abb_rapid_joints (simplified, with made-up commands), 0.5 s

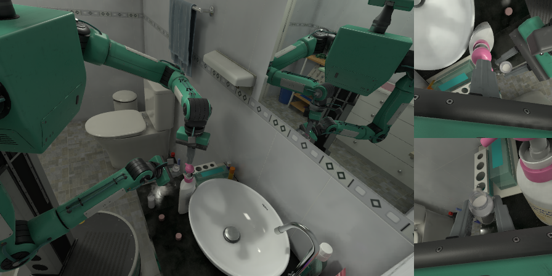R joints -4 2 -40 108 7 -46 18, 459 110 169, 58 62 -54, 47 -79 -39, 30. L joints 63 26 -75 106 69 -95 -30, 513 48 292, -2 -7 -100, -97 26 0, 0. Torso joints 738. Base. Camera 487 -559 852, 10 80 -60, 99 -3 13
T_ROB_R: MoveAbsJ [-4.1,2.2,-39.9,107.6,7.4,-45.9,18.1], v10, fine, tool0;
T_ROB_R: g_MoveTo 29.7;
T_ROB_L: MoveAbsJ [63.1,26.5,-75.3,105.9,69.5,-94.5,-30.3], v10, fine, tool0;
T_ROB_L: g_MoveTo 0.0;
Set_torso [738.5];
Set_base [0.0,0.0,0.0];

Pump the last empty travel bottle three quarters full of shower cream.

T_ROB_R: MoveAbsJ [-1.1,22.6,-46.0,112.3,21.0,-41.2,6.1], v200, fine, tool0;
T_ROB_R: g_MoveTo 25.0;
T_ROB_L: MoveAbsJ [63.2,26.5,-75.2,105.8,69.7,-94.8,-30.3], v10, fine, tool0;
